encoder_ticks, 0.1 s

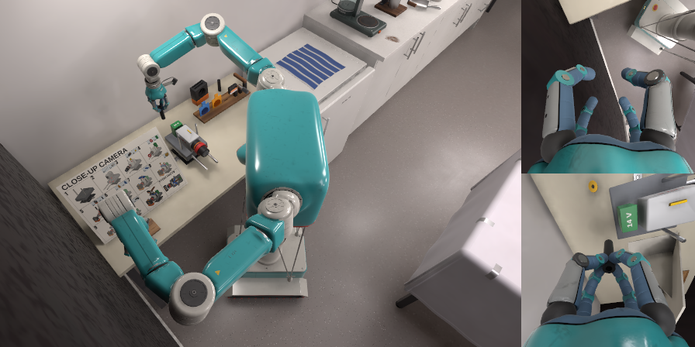R joints 95 69 -101 88 108 -73 -43, 508 -356 1039, 0 0 -100, 23 97 0, 9, tips 0 -9 122, 11 0 122, 0 13 122, -12 0 122. L joints 86 73 -68 105 -77 95 -55, 442 302 1131, 0 0 -100, -29 -96 0, 53, tips 0 33 123, 33 0 123, 0 -33 123, -33 0 123. Torso joints 511. Base. Camera 126 678 2064, -4 -56 -83, -100 1 4
3134,2828,898,3054,3272,1219,1556,9,0,-9,122,11,0,122,0,13,122,-12,0,122,3027,2875,1274,3243,1178,3131,1419,53,0,33,123,33,0,123,0,-33,123,-33,0,123,511,0,0,2048

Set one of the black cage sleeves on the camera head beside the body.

3175,2844,920,3165,3268,1195,1596,0,0,27,85,-32,0,66,0,-31,66,32,0,65,3027,2875,1274,3244,1177,3131,1419,53,0,33,123,32,0,123,0,-33,123,-33,0,123,511,0,0,2048
